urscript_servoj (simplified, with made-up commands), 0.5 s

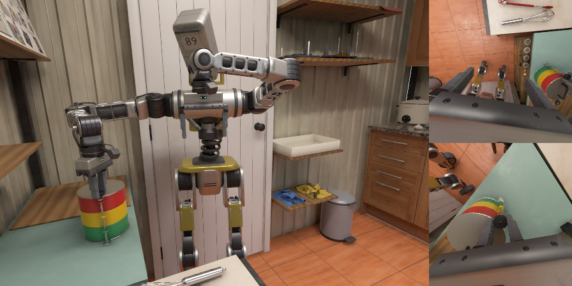R joints 70 77 -73 110 85 -89 -42, 385 -368 188, 0 0 -100, 97 -25 0, 27. L joints 111 8 -87 85 -70 97 -101, 403 -31 364, 0 0 -100, 0 -100 0, 110. Torso joints 472. Base. Camera 1109 -59 503, -97 8 -23, 9 100 -3
right: servoj([1.2272, 1.3423, -1.2789, 1.9278, 1.4858, -1.5588, -0.7387])
right: rq_move(192)
left: servoj([1.9295, 0.1413, -1.5250, 1.4851, -1.2232, 1.6926, -1.7677])
left: rq_move(0)
set_torso([0.472])
set_base([0.000, 0.000, 0.0000])

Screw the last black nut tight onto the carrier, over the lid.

right: servoj([1.2054, 1.3390, -1.2692, 1.9281, 1.4761, -1.5510, -0.4395])
right: rq_move(198)
left: servoj([1.9293, 0.1406, -1.5252, 1.4835, -1.2232, 1.6929, -1.7686])
set_base([0.000, 0.000, 0.0002])
